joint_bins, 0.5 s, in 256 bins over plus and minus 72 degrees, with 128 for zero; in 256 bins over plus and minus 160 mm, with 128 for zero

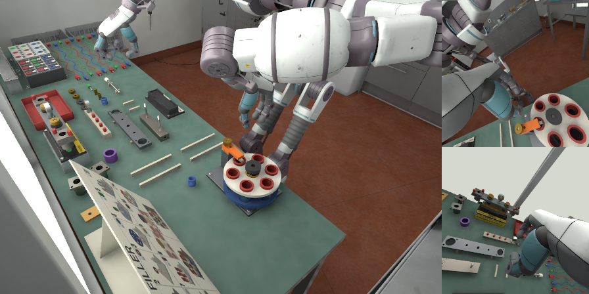R joints 119 58 -89 123 58 -86 81, 681 -220 246, 0 0 -100, 97 -26 0, 26, tips 24 26 134, 25 90 136, 9 54 93. L joints 138 56 -118 111 130 -100 -126, 517 291 218, 0 -1 -100, 100 7 0, 30, tips 22 -33 153, 34 -84 154, 9 -83 154. Torso joints 474. Base. Camera 1019 753 710, -48 -57 -67, -78 62 3

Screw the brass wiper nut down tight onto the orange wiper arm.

128 128 128 128 128 128 128 56 128 128 128 128 128 128 128 128 128 120 120 126 116 135 143 140 66 127 129 128 128 128 128 128 128 128 127 128 128 128
